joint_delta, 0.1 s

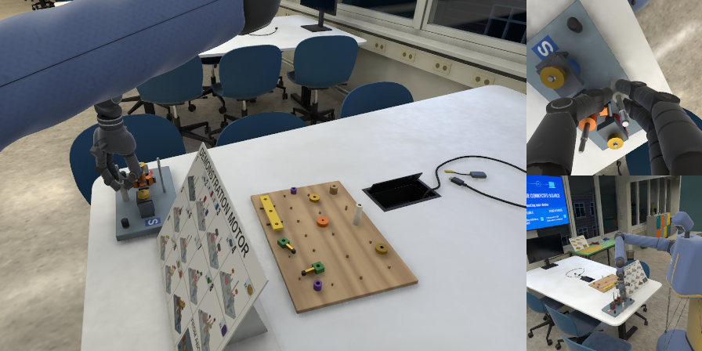R joints 103 19 -111 116 -66 5 83, 613 42 88, -3 7 -100, -22 97 8, 3, tips 0 -13 176, 15 10 178, -15 14 178. Torso joints 620. Base. Camera 123 -710 650, 71 43 -56, 51 -86 -1

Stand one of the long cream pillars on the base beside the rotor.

R500501499500500499500507t500496500i500505500m500504500 B500500500
